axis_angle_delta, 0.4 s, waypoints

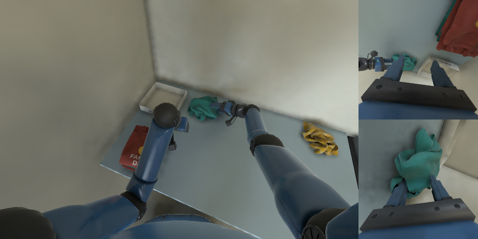R 740 -216 70, 56 66 -50, -8 64 77, 57. L 489 3 234, 39 -16 -91, 23 97 -7, 66. Base. Head 0 54. Camera 104 0 825, 59 0 -81, 0 -100 0

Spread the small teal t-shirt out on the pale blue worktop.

right position: 0.1 -0.2 -0.2; rotation: 0.51 0.72 -0.48 0.7; gripper: 4.0
left position: 0.0 0.0 0.0; rotation: -0.73 -0.36 0.58 0.3
base: 0.0 0.0 0.1
head: 0.1 0.0
